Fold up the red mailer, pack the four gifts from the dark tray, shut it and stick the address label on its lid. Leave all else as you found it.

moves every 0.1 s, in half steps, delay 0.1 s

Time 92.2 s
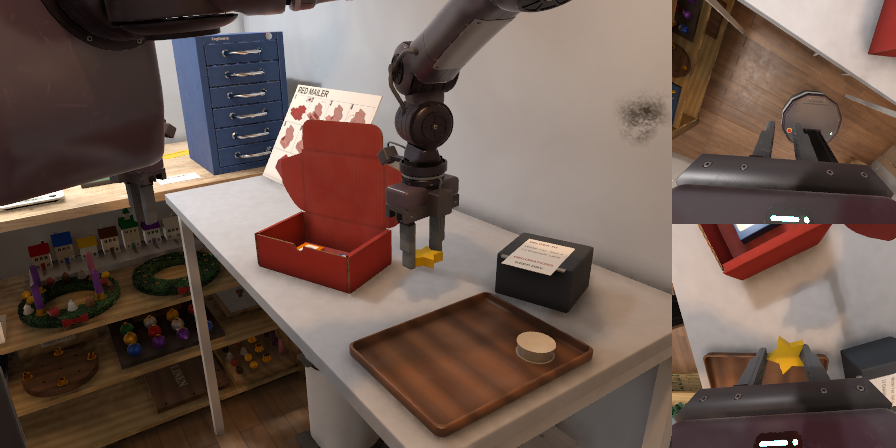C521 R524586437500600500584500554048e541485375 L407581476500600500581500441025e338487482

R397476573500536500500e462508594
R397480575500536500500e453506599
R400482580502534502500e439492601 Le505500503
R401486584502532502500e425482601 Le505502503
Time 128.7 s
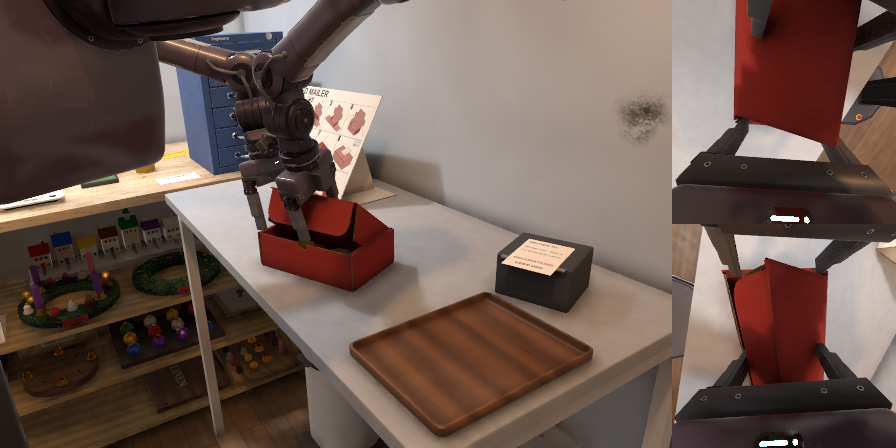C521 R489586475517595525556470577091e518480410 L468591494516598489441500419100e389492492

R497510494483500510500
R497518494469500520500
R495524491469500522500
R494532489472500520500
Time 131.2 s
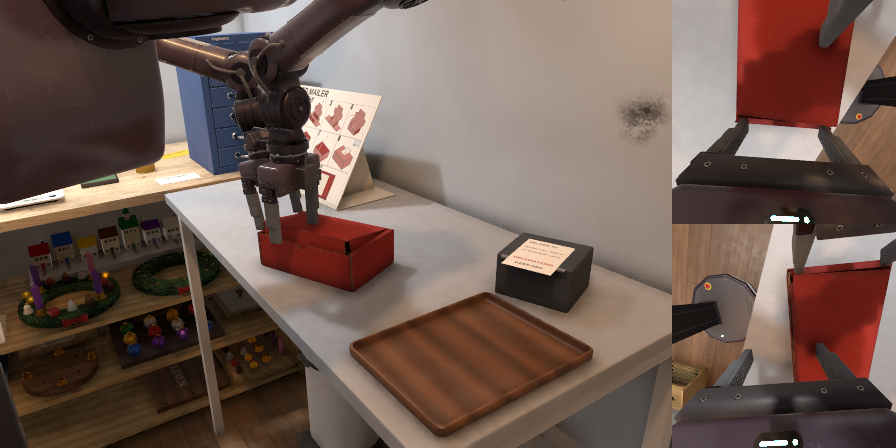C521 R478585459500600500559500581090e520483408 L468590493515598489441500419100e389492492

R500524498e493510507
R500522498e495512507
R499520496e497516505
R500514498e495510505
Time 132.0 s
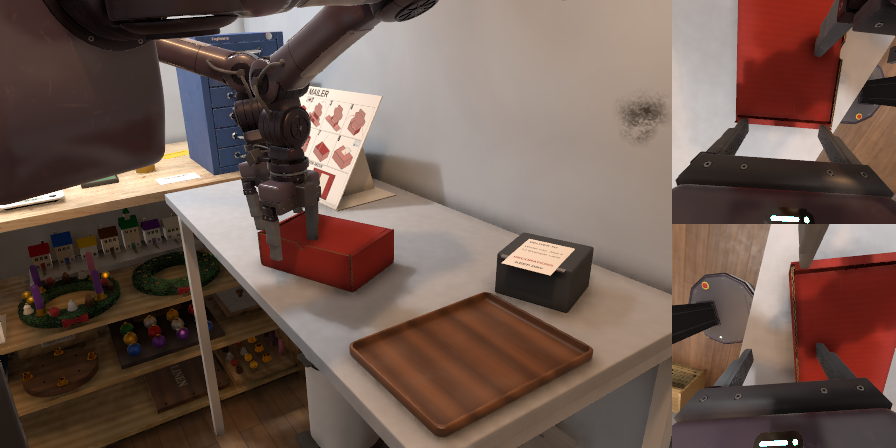C521 R478591459500600501559499581090e519485409 L468590493515598489441500419100e389493492

hold
R500478498 L500474498
R500452498 L500448498
R499430496 L499426496
R499428494 L497422494
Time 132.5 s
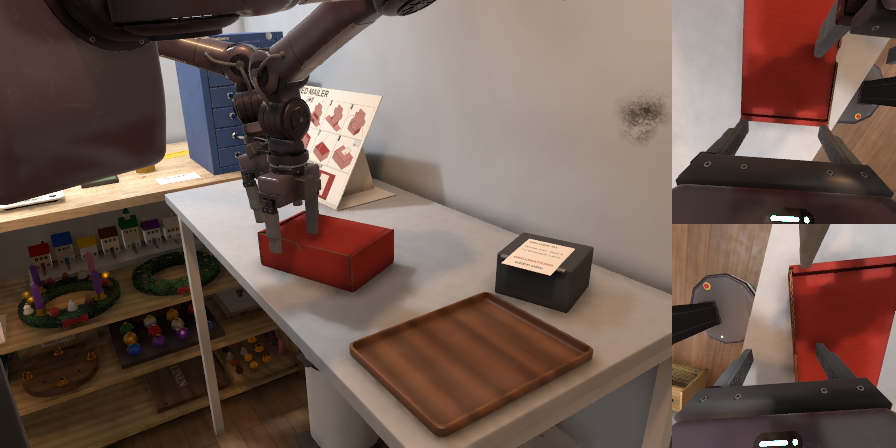C521 R478585460500600500559500581090e520480408 L468583494516598489441500419100e387488493

R499454496 L499446496
R500484498
hold
hold
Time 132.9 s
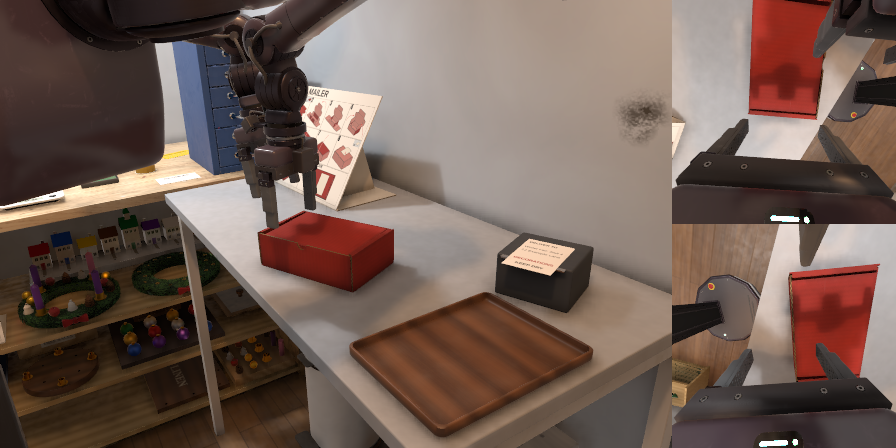C521 R478576459500600500559500581090e521477407 L468574493515598489441500419100e386485493

hold
R499500494
R513492488502500500460
R539482478506498501460
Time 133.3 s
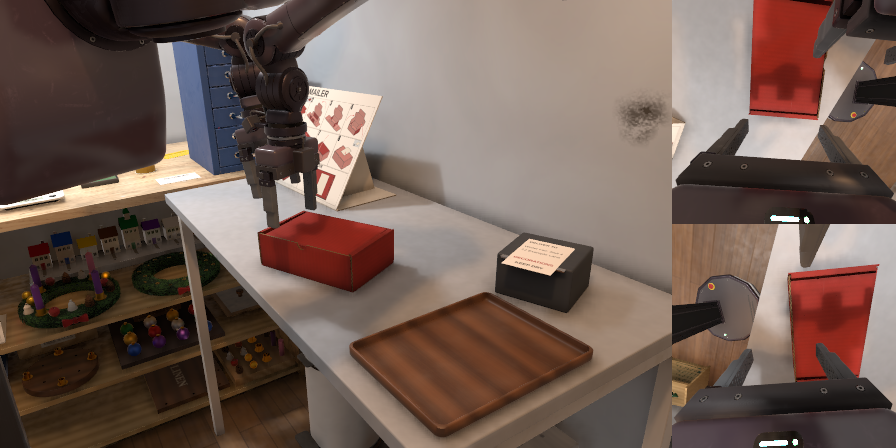C521 R478577459500600500559500581090e522477406 L468574494515598489441500419100e386485493

R568480466512496502460e559482429
R590488453521496503500e574484395
R600496448529494506500e578498364
R604500445533492506460e569512341
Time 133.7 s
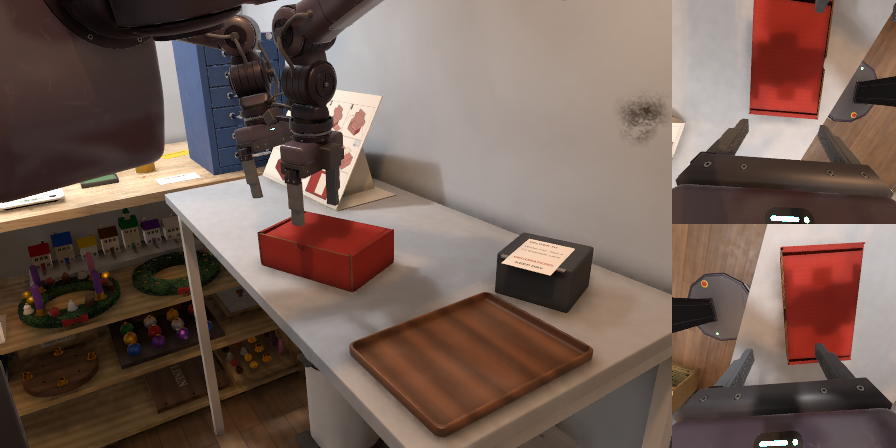C521 R494574452497599512557491582073e537474383 L468574494515598489441500419100e386485493

R604502445537492505472e549520328
R602504448539492505500
R602506450541492504500
R602510450541492502500
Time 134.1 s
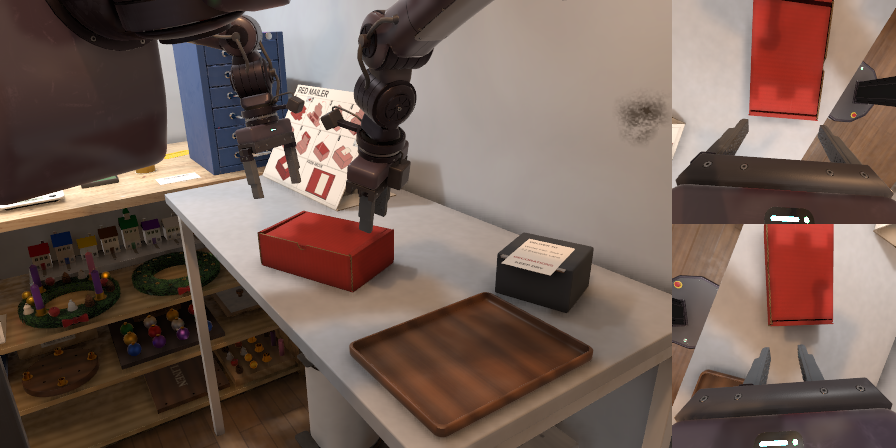C521 R517574441491591540552470580038e544481343 L468574493515598489441500419100e386485493

R604510449541492502500
R604510451540492500500
R605510453540494500500
R605510453538494501500
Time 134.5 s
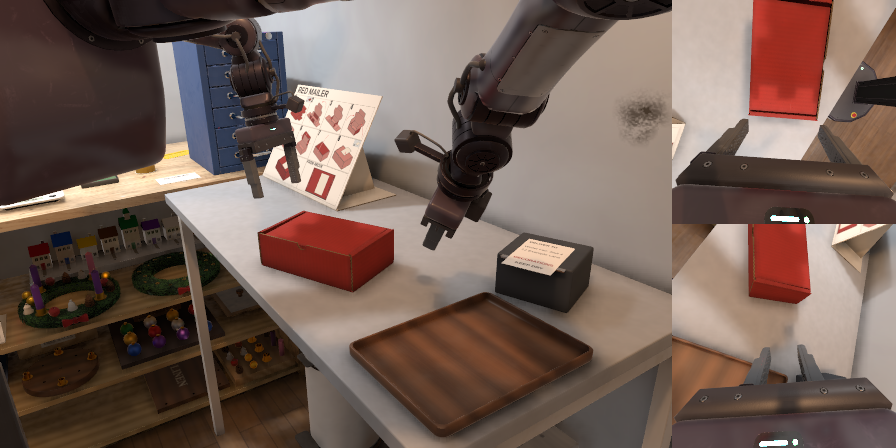C521 R541577430487575565549448570038e536487318 L468574493515598489441500419100e386485493

R603514456534494499500
R603516458530496500500
R592518467524496501500
R574520482514498500500
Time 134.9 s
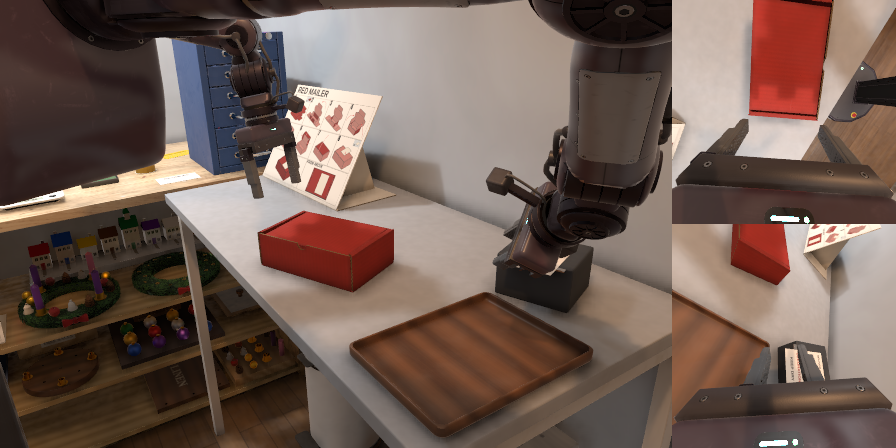C521 R564581420483556581547432557038e537490320 L468574493515598489441500419100e387485493

R548514495508500499500
R518504502
hold
hold
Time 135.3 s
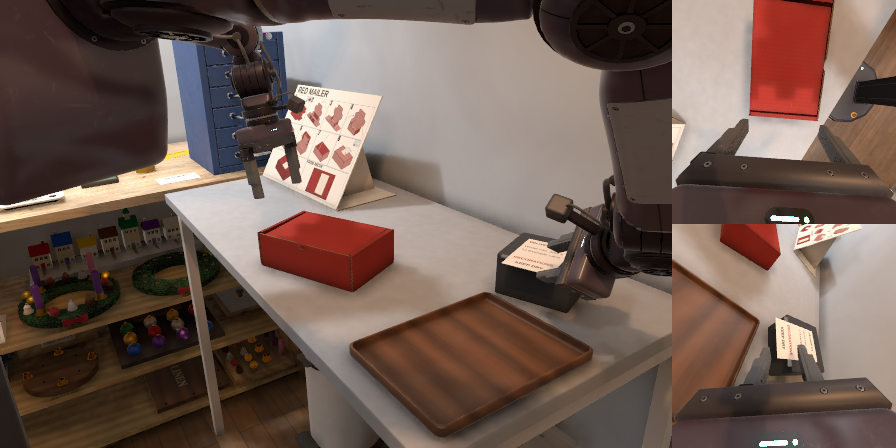C521 R573584419483552584546429554038e539492324 L468574493515598489441500419100e386485493

hold
hold
hold
R494496501
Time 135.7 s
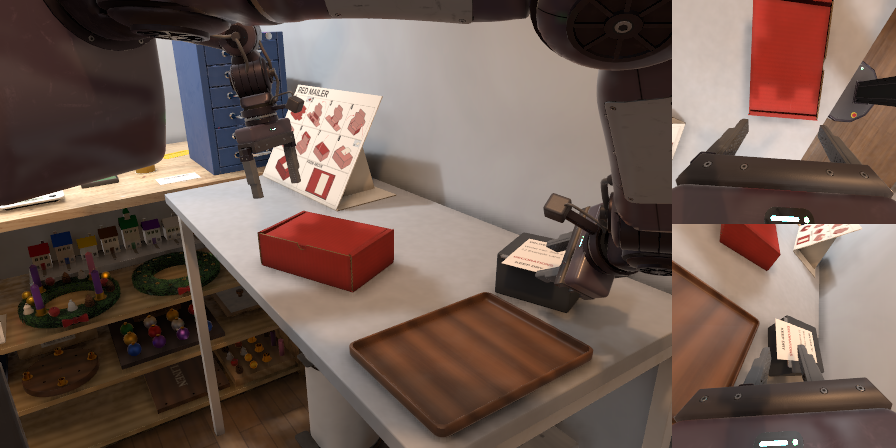C521 R573584419483552584546429554038e539492324 L468574493515598489441500419100e386485493

hold
hold
hold
R498498500
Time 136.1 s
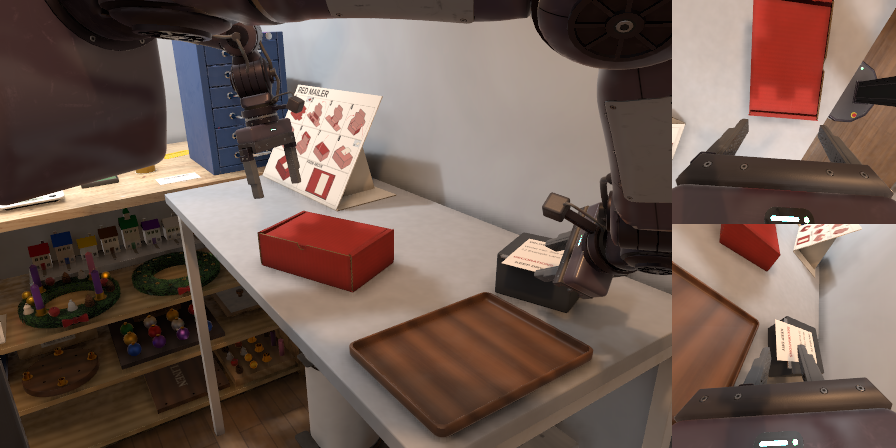C521 R573583419483552584546429554038e539492324 L468574493515598489441500419100e386485493

R497500505
R493510519
R491518534
R491520538
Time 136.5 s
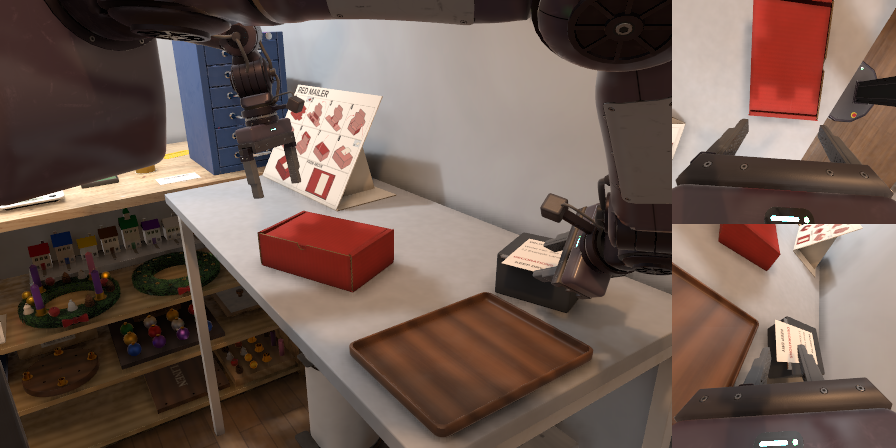C521 R572585422483552584546429554038e540493328 L468574493515598489441500419100e386485493

R490518532
R491510521
R495502511
R496490503
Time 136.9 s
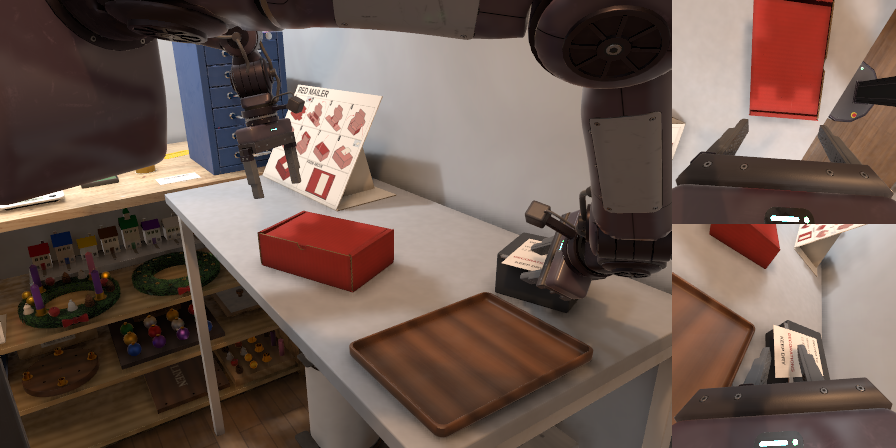C521 R571589429483552584546429554038e541496332 L468574493515598489441500419100e386485493

R496480501
R496478501
R496480501
R498488498
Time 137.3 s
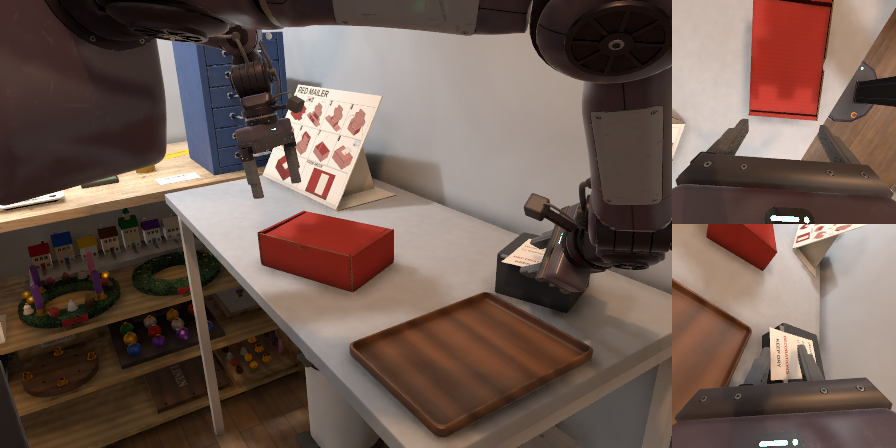C521 R571586429483552584546429554038e541494330 L468574493515598489441500419100e386485493

hold
hold
R496498501500500500462
hold
hold
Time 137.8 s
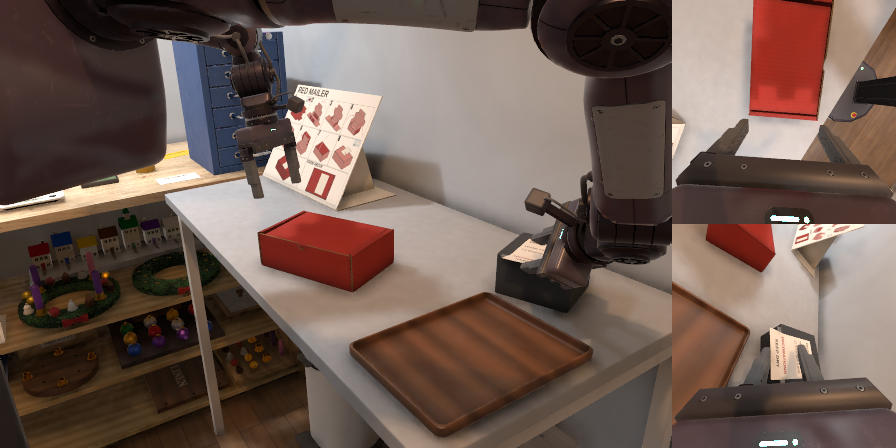C521 R571585429483552584546429554038e541494330 L468574493515598489441500419100e386485493

hold
hold
hold
R498496498
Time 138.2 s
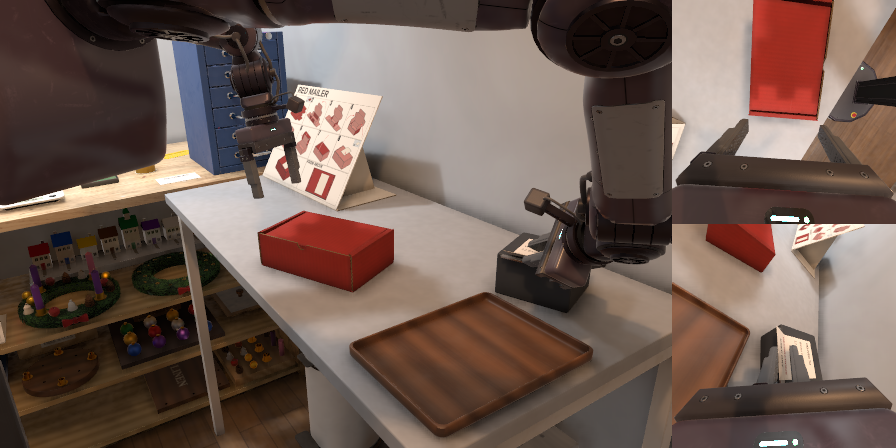C521 R571585429483552584546429554001e541494330 L468574493515598489441500419100e386485493

hold
hold
hold
R495468495 L514488496508534499460
R493432495 L529482494516568500460e559470488
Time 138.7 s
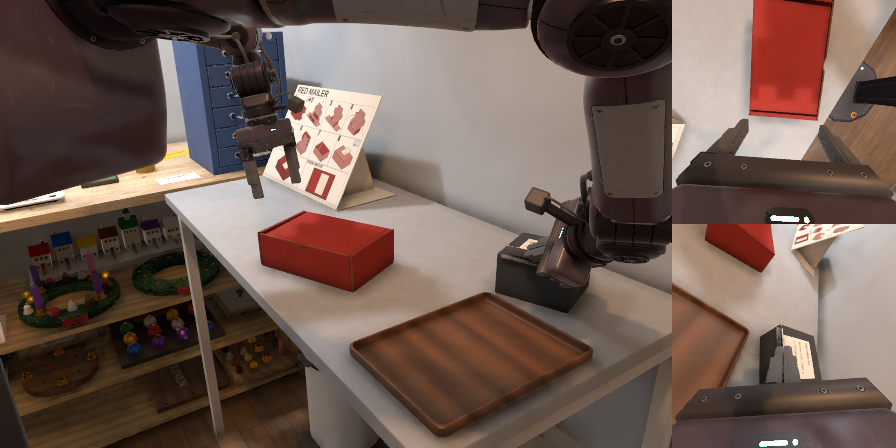C521 R571584429483552584546429554000e540492328 L469574493515598489438501421100e388484493

R493404491 L535488491518584502460e572462484
R488392498 L535500491519590503500e578470477
R454416520 L533508493517590506460
R415450544502498498500 L532512496515590506460
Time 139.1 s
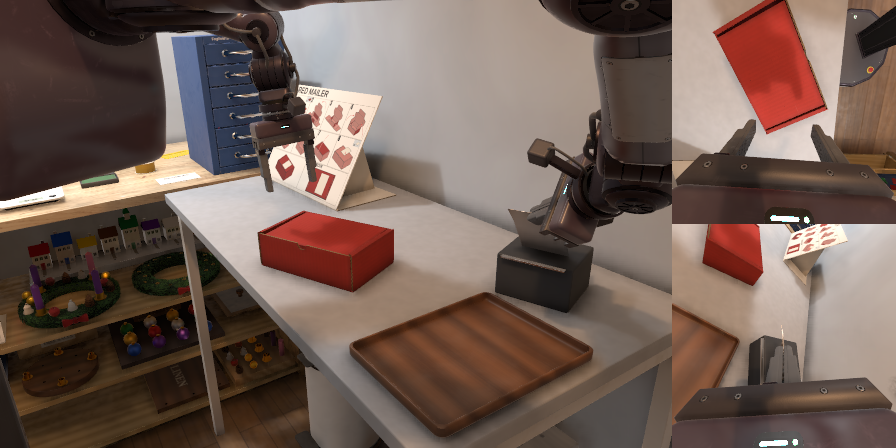C521 R569564428484552584546429553000e535488316 L477573492507600495403506476065e404477488

R395476559503496495500 L532520498513586506460
R389494562504496497500 L528528498511574507460
R387500562506496497500 L516518496505544503460
R387504560505496495500 L504506497502514500460
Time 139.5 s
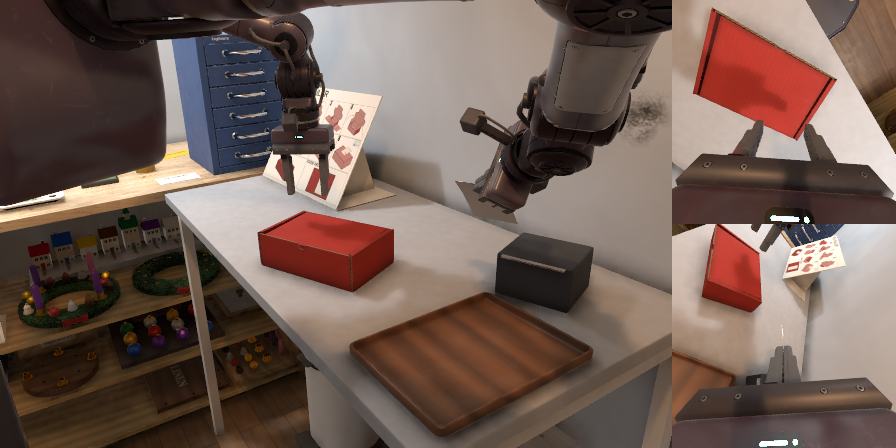C521 R546560441482551584543427553000e537488319 L484578491501600501406500534043e416477483

R387504560505496495500e526502555 L496498499500500500464
R387504560507496495500e527502567 L494498499500498500500
R389506560507496495500
R391512559505496495500
